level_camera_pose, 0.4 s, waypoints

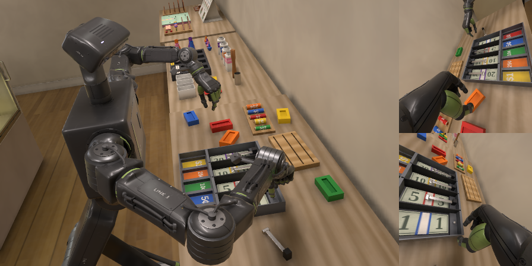R 141 745 812, -1 100 1, 40 -1 91, 15, tips 15 26 124, 15 68 126, 6 44 74, -9 40 66, -21 39 60. L -41 664 1252, 0 100 -1, -71 0 70, 14, tips 15 -26 124, 16 -68 125, 6 -43 74, -10 -41 66, -21 -39 60. Base. Camera 847, -7 53 84, 99 12 0
R535686453499600501540499591015t500500500i500500500m500500500r500500500l500500500 L490666563500600499429500570014t500500500i500500500m500500500r500500500l500500500 B500500500

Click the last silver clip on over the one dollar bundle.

R536689426500600500575500566015m500499499r500499499l500500499 L490666563500600499429500570015m500499500
